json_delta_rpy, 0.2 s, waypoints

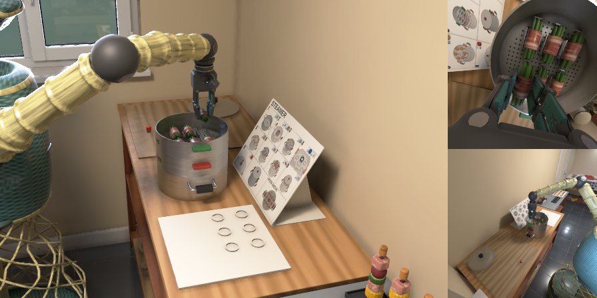R 722 59 257, 0 0 -100, -99 -14 0, 31. Base. Camera 598 -1535 927, 11 88 -45, 99 -11 3

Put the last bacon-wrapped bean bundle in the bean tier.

{"arm": {"position": {"x": -2.1, "y": 8.9, "z": -32.2}, "rotation": {"roll": 0.8, "pitch": 0.2, "yaw": 1.4}, "grip": 0.26}}
